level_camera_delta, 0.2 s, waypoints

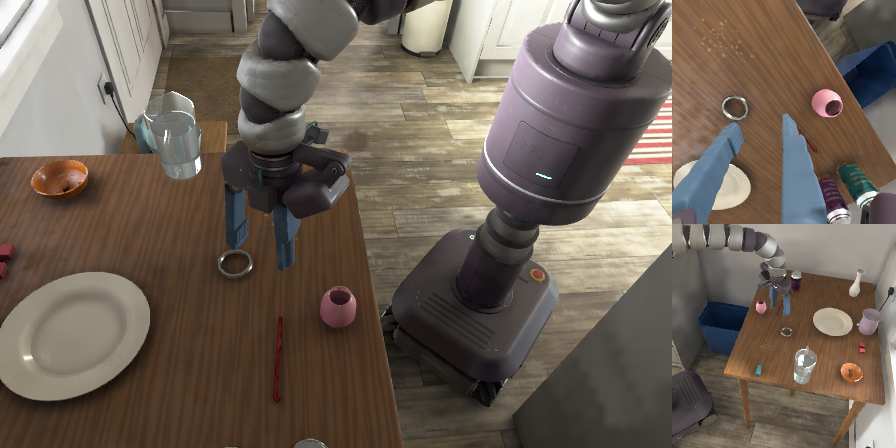R -46 593 454, 4 100 -7, 90 -7 -42, 72. Camera 702, 5 75 66, 100 -6 0

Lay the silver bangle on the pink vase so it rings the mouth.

R467526524498494501500
